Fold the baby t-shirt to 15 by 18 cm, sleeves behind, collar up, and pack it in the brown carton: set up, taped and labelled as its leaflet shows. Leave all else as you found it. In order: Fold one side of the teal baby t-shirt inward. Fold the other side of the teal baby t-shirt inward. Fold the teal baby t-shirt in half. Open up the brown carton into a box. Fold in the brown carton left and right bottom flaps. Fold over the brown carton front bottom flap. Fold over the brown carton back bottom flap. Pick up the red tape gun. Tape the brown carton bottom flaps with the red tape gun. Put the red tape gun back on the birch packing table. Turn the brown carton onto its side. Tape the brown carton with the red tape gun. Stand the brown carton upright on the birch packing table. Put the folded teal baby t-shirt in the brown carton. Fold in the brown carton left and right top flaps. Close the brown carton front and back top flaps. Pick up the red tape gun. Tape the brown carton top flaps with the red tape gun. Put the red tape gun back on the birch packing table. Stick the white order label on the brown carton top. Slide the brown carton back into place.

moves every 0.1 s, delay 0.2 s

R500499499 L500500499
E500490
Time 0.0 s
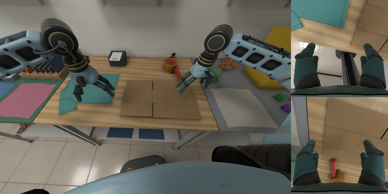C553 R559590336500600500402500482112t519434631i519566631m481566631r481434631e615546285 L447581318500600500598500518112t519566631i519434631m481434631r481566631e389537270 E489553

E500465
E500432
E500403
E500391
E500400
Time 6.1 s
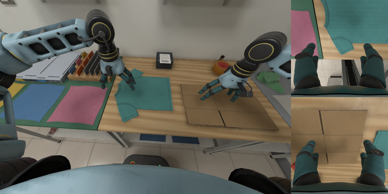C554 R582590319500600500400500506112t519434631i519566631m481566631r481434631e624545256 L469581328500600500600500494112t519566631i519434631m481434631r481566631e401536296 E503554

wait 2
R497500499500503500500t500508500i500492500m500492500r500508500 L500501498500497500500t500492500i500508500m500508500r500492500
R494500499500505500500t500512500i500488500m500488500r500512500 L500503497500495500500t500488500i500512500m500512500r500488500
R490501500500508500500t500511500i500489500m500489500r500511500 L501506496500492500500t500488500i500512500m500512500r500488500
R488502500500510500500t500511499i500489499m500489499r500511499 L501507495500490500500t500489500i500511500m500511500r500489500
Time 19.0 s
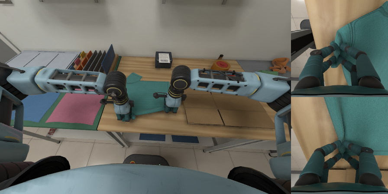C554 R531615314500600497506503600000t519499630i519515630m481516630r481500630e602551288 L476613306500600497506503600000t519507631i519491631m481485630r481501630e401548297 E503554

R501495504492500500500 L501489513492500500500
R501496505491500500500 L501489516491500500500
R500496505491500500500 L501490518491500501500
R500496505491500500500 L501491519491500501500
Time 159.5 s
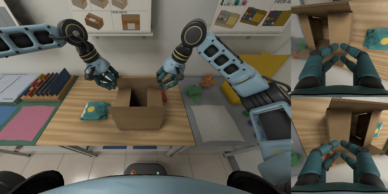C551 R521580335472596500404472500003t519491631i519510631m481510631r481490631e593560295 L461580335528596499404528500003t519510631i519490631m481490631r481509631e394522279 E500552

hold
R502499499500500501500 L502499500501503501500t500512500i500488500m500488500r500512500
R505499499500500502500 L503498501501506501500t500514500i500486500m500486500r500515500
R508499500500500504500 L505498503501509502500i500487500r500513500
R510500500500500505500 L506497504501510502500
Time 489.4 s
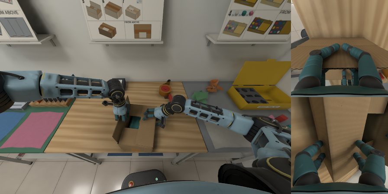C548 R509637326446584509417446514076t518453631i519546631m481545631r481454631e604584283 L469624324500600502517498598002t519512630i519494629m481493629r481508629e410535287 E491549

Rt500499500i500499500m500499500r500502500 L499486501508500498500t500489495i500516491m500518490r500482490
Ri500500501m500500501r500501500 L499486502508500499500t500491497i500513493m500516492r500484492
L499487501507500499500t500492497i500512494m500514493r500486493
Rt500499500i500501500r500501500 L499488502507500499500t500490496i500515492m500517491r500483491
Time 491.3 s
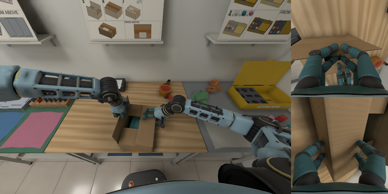C548 R509637327446584509417445514081t518452631i519549631m481549630r481452631e604584283 L469614326504598521517479596005t519511631i519489631m481490631r481511631e405529283 E491549

Rm500498501
hold
Ri500499500 L501499499
L504499499
L506499498
L507499498
Ri500499500m500498501 L507499497
L507499497
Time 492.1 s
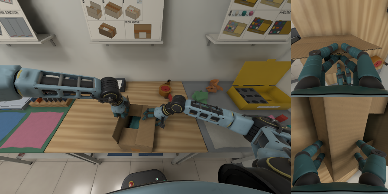C548 R509637327446584509417445514081t518452631i519548631m481549631r481452631e604584283 L470614326504598521517479596005t519511631i519489631m481490631r481511631e406529283 E491549

L507499497t500499499
L508499497i500501500
Rm500498500 L508499497
R500501499t500501500i500499501 L508500497
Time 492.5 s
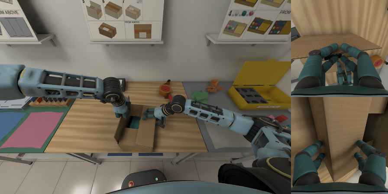C548 R509637326446584509417445514080t518451631i519548631m481548631r481452631e605584283 L473614325504598521517479596005t519511631i519489631m481490631r481511631e408529284 E491549

L508500498
L508500498
L508500498
L508501497
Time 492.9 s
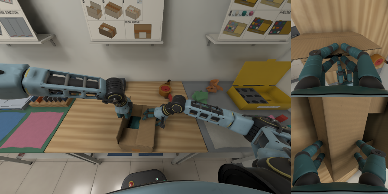C548 R509637327446584509417445514080t518452631i519548631m481548631r481452631e605584283 L475614325504598520517479596004t519510631i519490631m481490631r481511631e409529285 E491549

Rt501501500 L508501497
Rm500499500 L509501498
L509502498
Ri500500499r500501500 L509502498i500499500
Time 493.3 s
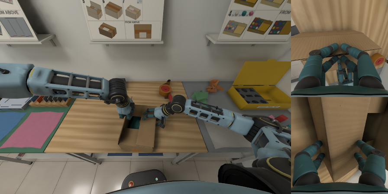C548 R509637327446584509417445514080t518451631i519548631m481547631r481451631e605584283 L477614324503598520517479596004t519510631i519490631m481490631r481511631e411529286 E491549

Ri500500499 L509503497
Ri500501500 L508503497
Rt500502500i500500501 L508503496
L507503495i500499501
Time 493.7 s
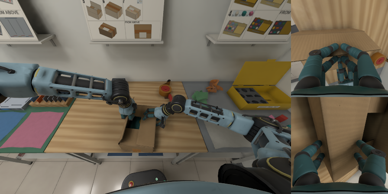C548 R509637327446584509417446514081t519451631i519548631m481547631r481451631e605584283 L480615324503598520517479596004t519510631i519490631m481490631r481511631e413529287 E491549

Rt500503500m500500499r500502500 L506503494
Rm500501500 L505503493
Rt500504500i500499500m500500501 L505503492e504498501
Rm500500501 L505503492i500497502
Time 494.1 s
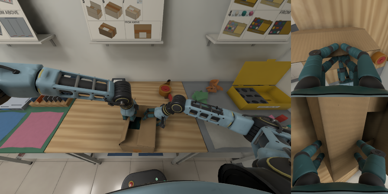C548 R509637327447584509417446514082t519450631i519549631m481548631r481451631e605584283 L481616323503598521517479596003t519510631i519491630m481490631r481511631e415529288 E491549

L505503492i500496502
Rt500506501m500499500r500503500 L504503492i500495502
Ri500498500 L504503492i500494502
Rt499507501m500498500 L504503492i500493502
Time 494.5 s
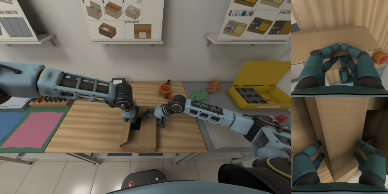C548 R509637327447584509417446513083t519449630i519549631m481549631r481451631e604584283 L482617321503598521517479596001t519510631i519493630m481490631r481511631e416529288 E491549

L504503492i500492503
Rt500508501 L504503492i500491503
Ri500497500m500497500 Lt500500501i500490503
Rt500508501 L502502496i500489504
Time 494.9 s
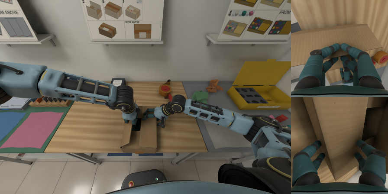C548 R509637326447584509417446513083t518450630i519549631m481549631r481452631e604584283 L483618319503598521517479596000t519510631i519494630m481490631r481511631e416529288 E491549

Rt500508501
Rt500509501 Li500489504
Ri500496500m500496500
Li500488503
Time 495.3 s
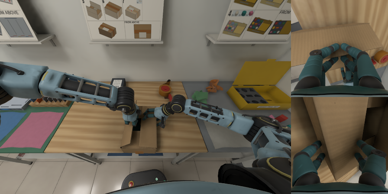C548 R509637326447584509417446514083t518450631i519549631m481549631r481452631e604584283 L484618318503598521517479596002t519510631i519492630m481490631r481511631e417529289 E491549

Rt500509501r500500501 L501502498
Ri500496501 L503502498500499499500i500488504
Rt500510502r500499500 L505503498500498499500
L506504498500497499500i500489504
Rm500496501 L507505498500496499500
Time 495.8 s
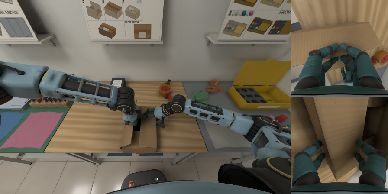C548 R509637327447584509417446514081t518451631i519549631m481548631r481453631e604584283 L484618318503598521517479596004t519510632i519490631m481490631r481511631e417529289 E491549

L507505498500496499500
Rt500508500 L508505498500496500500i500492502
L507505498500496500500i500493502
Ri500495501 L507505498500496499500i500494501
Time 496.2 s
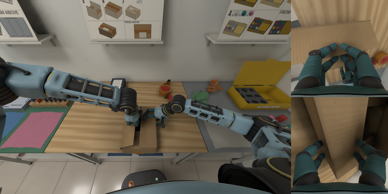C548 R509637327447584509417446513080t518452632i519549631m481548631r481452631e604584283 L486619318503598521513479597007t519510632i519487632m481490631r481511631e419529290 E491549

L506506498500496499500i500495501
L506506498500496499500i500496501
L505506497i500497501
Rt500508500 L505506496
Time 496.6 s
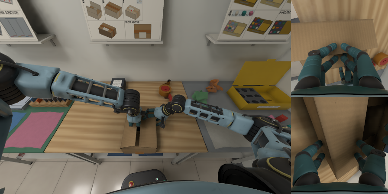C548 R509637327447584509417446513080t518452632i519548631m481548631r481452631e604584283 L488621317502598521509479597008t519510632i519486632m481490631r481511631e422530291 E491549

L504506495i500498501
L503506494
Ri500495500 L502506493i500497501
Rt500507500m500497500 L502506493
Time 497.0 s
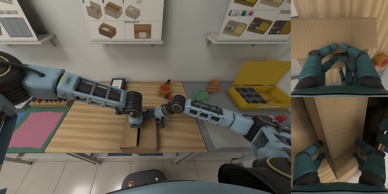C548 R509637327447584509417446513080t518452631i519548631m481548631r481452631e604584283 L490622317501598521507479598006t519510632i519488632m481490631r481511631e423531292 E491549

L502506493i500495502
L502505493
L502505492
Rt501507500i500496500 L502505492i500492503
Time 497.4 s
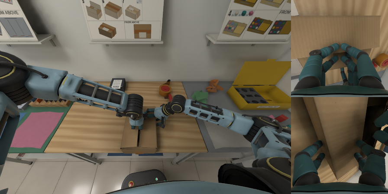C548 R509637327447584509417446513079t518452631i519548631m481548631r481452631e604584283 L490624315501598521507479598002t519510632i519492630m481490631r481511631e424532292 E491549

L501506492i500491503
L500505492i500490503
L500505492
Rt500506501 L500505492i500489504
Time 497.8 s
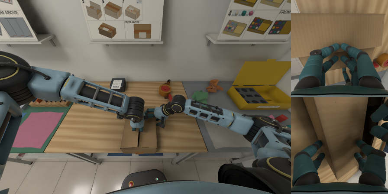C548 R509637327447584509417446513079t519452631i519548631m481548631r481452631e604584283 L491625313501598521507479598001t519510632i519493630m481490631r481511631e425532292 E491549

Rm500498501 L500505492i500489504
L500505492i500489504
Rt499506501 L500505491
L499505491i500489503
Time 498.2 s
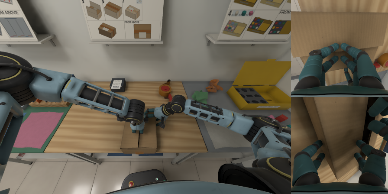C548 R509637327447584509417446513079t519452631i519548631m481548631r481452631e604584283 L491626311501598521507479598003t519510632i519491631m481490631r481511631e426533293 E491549

L499506492
Rm500497500 L499507493
Rt500505500 L500507493
Ri500497501 L500507494i500492502e505500501
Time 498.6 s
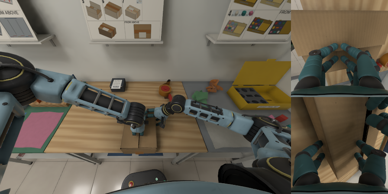C548 R509637327447584509417446513078t518453631i519548631m481549632r481452631e604584283 L492628309501598521507479598005t519510632i519489631m481490631r481511631e426533293 E491549

L500506496e504501501
Li500493502
Rt500504500 L499503498
Rm500497500
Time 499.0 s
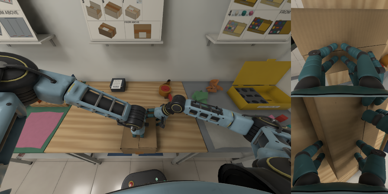C548 R509637327446584509417446514079t518453631i519548631m481548631r481452631e604584283 L492629307501598521507479598006t519510632i519488631m481490631r481511631e427533293 E491549

Rt501504500 Li500494503
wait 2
R502497499t500499501i500502500m500502500r500496500 L499503499500500500500
R506493500500500499500t500498501i500503500m500503500 L499504499500500501500i500494502
R510489501t500498501i500504500m500504500 L499506499500500502500
R512486502t500497500 L498507500500500503500
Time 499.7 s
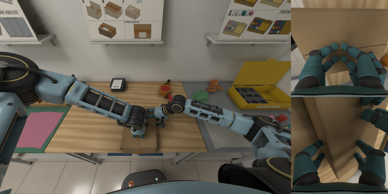C548 R509637327446584509417446514080t519452631i519548631m481548631r481450631e604584283 L492630307501598521507479598005t519510632i519489632m481490631r481511631e428533293 E491549

R513485502500500499500t500497499
R513485502
R512486502m500501500 Li500492503m500497502
R510488502500500499500 Lm500496503
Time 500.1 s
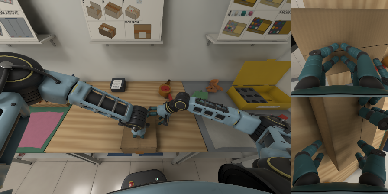C548 R513633328447584509417446513086t519449631i519551632m481551631r481448631e607581283 L492630307498598520508480598003t519510632i519491631m481492630r481511631e429534294 E491549

R506492501
Li500491503m500495503
hold
Lm500494503
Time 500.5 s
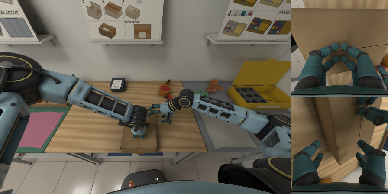C548 R517629328448585509416447513087t519448631i519551631m481552631r481448631e609578282 L492630307499598520508480598003t519510632i519491631m481492630r481511631e429534294 E491549

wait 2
Lm500493504
hold
R500500501 Li500491504
Lm500492504
hold
Li500491503m500491504
hold
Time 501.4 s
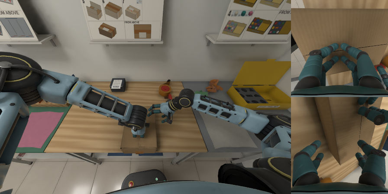C548 R517629328448585509416447513087t519448631i519551631m481552631r481448631e609578282 L492630307499598520508480598004t519510632i519490631m481491631r481511631e429534294 E491549

hold
R504495504501499497500t500512500i500489500m500489500r500512500
R510490510502497495500 Li500491502m500490503
R518483518503496491500t500512500i500489500m500489500r500512500
R524480525503495488500t500505500i500490500m500490500r500505500
R527480529503495486500t500505500i500496500m500496500r500505500 Lm500490504
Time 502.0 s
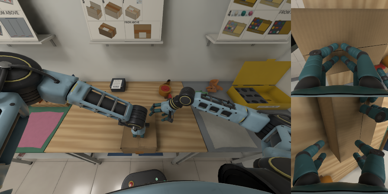C548 R519627330451586509414450511069t519458631i519543632m481543631r481457631e609577282 L492630307499598520508480598004t519510632i519490631m481491631r481511631e429534294 E491549

R528482532504494485500t500504500i500496500m500495500r500505500 Lm500490504
R528487533504494485500i500495499m500495499r500506499 Lm500489504
R528492534504494485500t500511498i500483497m500483497r500517497
R528497535504495485500t500505499i500494499m500494499r500506499
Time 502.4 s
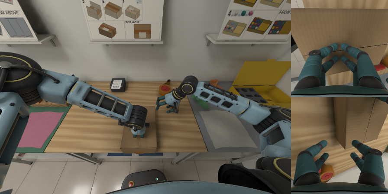C548 R528621339463592510407463504057t519464631i519537632m481537631r481463631e608574286 L492630307499598520508480598005t519510632i519489631m481491630r481511631e429534294 E491549

R527500536504495485500t500499500i500503500m500503500r500498500
R526502537505495485500
R526504539505494485500m500506501r500494501 Li500492503m500488505
R525507539505494485500
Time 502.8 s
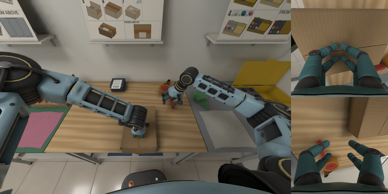C548 R538620351478597512402478497047t519468630i519531631m481531630r481469630e605573290 L492630307499598520508480598005t519510632i519489631m481491630r481511631e429534294 E491549

R523510539504494485500
R520511534504495487500
R515511527504496489500
R509508517
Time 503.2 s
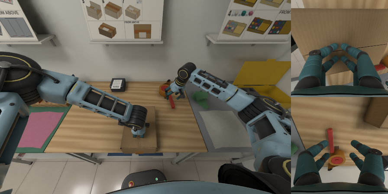C548 R547623364493599515401494489053t519466631i519535631m481535631r481465631e600572295 L492630307499598520508480598005t519510632i519489631m481491631r481511631e429534294 E491549

R504504508 Li500493502m500487504
hold
hold
hold
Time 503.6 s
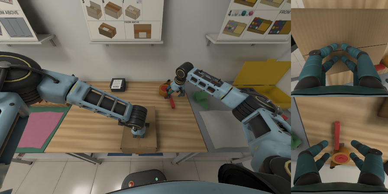C548 R550625369499598517401502487053t519466631i519535631m481535631r481465631e596572298 L492630307499598520508480598005t519510632i519489631m481490631r481511631e429534294 E491549

L498506499501499500500
L497505499501499499500
Li500494503
L498505499500500499500
L498505499i500494502m500487504
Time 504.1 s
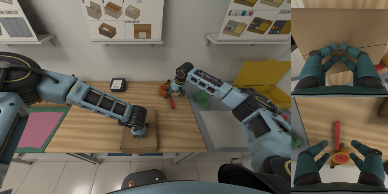C548 R550625369500598518401502487053t519466631i519535631m481535631r481465631e596572298 L492630307500598521507479598005t519510632i519489631m481490631r481511631e428534294 E491549

Lm500487504
hold
Li500495502
R500500499
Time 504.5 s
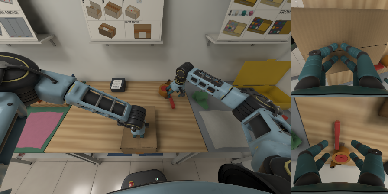C548 R550625369500598518401502487053t519466631i519535631m481535631r481465631e596572298 L492630307501598521507479598005t519510632i519489631m481490631r481511631e428534293 E491549

R502500499500501500500 L500505500 B500500503
R506500497 L502505500500502501500 B500500506
R509499496500502500500 L504505500 B500499509
R513499495500503500500 L505505500500503501500i500496502 B499499512
R516499493500504500500 L507505501500504500500 B499499515
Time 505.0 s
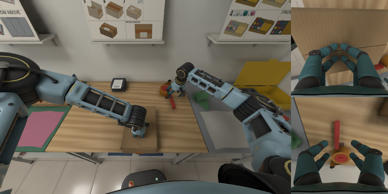C548 R552625369500598518401502488053t519466631i519535631m481535631r481465631e597572297 L493630307501598521508479598005t519510632i519489631m481489631r481511631e428534294 E491549

R519500492500505499500 L508505501501505500500 B499499518
R521499490500505499500 L509505501501505500500 B500499520
R523500490500505499500e516493488 L511505501501505501500 B499499521
R525499489500505500500 L512505501500506501500 B499498522
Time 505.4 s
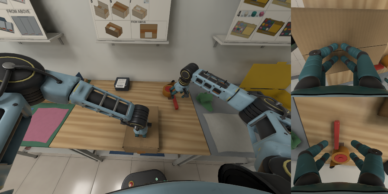C548 R557625367501598518400502492053t519466631i519535631m481535631r481465631e600572294 L496630307502598521512479597005t519510632i519489631m481490631r481511631e430534295 E491549

R526500487500506500500 L512505501500506501500 B499498523
R527499487499506500500 L513505500500506501500i500496502 B499498524
R527500486499506500500 L513505500500506501500 B499499524
R526499486499506500500 L513505500501506501500 B499498524
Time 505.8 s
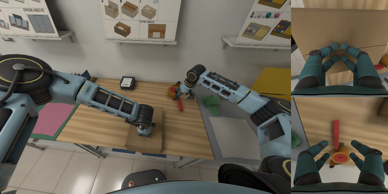C548 R565625364502598518400502498053t519466631i519535631m481535631r481465631e606569289 L501630308503598520517479596005t519510632i519489631m481489631r481511631e433535295 E491549

R525499485500506500500 L513505500501506500500 B500498523
R524499486500506500500 L512505500501506500500 B499498522
R522500487500505500500 L511505500500506500500m500488503 B499499520
R520499488500505500500 L510506500500505501500i500496501m500488503 B499499518
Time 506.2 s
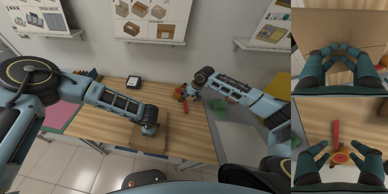C548 R574625359503598518400502505053t519466631i519535631m481535631r481465631e611567284 L506630308505598520524479595004t519510632i519490632m481489631r481511631e437537296 E491549

R517499489500504500500 L508506499500505501500 B500499515
R514500491500503500500 L507505499 B500499512
R511500493500503500500 L505505500501503500500 B500500510
R508500494 L503505500 B500500507
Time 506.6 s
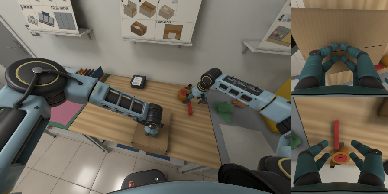C548 R581625355504598518401502510053t519466631i519535631m481535631r481465631e615565279 L510630308506598520529480593004t519510632i519490631m481490631r481511631e440538296 E491549

L501505500501502500500
hold
hold
hold
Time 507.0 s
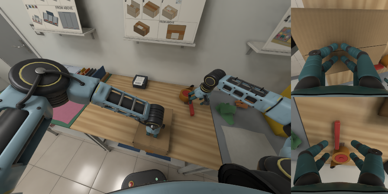C548 R584625354504598518401502513053t519466631i519535631m481535631r481465631e617563277 L512630308506598520531479593005t519510632i519489631m481489631r481511631e441538296 E491549

L499500500500500500500m500489504 E497500
E480502
E455504
L499501498i500499501m500491503 E435506
Lm500492502 E434507
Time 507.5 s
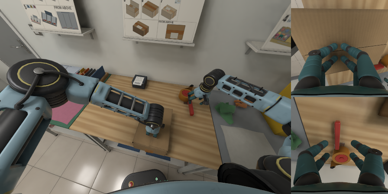C548 R582625355504598518401502511053t519466631i519535631m481535631r481465631e616563278 L510629308506598520530479593006t519510632i519488632m481488632r481511631e440538295 E490549

Li500500501m500493502 E453505
hold
Li500499500m500495501
Li500499500
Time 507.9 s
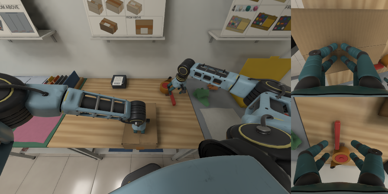C550 R549625372499598518401502486053t519466631i519535631m481535631r481465631e602563306 L491629309501598521506479598006t519510632i519488632m481486633r481511631e427537278 E476550

Li500500499m500496501
hold
Lm500497501
Li500500501
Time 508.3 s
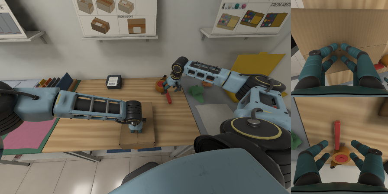C550 R544625373499598518402502483053t519466631i519535631m481535631r481465631e599563309 L489629308500598521502479598005t519510632i519489631m481487632r481511631e425537276 E474550

Li500500501m500498501
R500501501 Lm500498500
R501504504499501500500 Lm500499500
R501507507498501500500
R501509509497502500500
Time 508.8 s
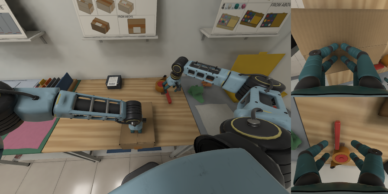C550 R544625374499598518402502483053t519466631i519535631m481535631r481465631e599563310 L489629308500598521502479598004t519510632i519490631m481487632r481511631e425537276 E474550

R501510511496502500500 Lm500500501
R501512512496502500500
R501514512495502500500 Lm500501500
R501516512495502500500
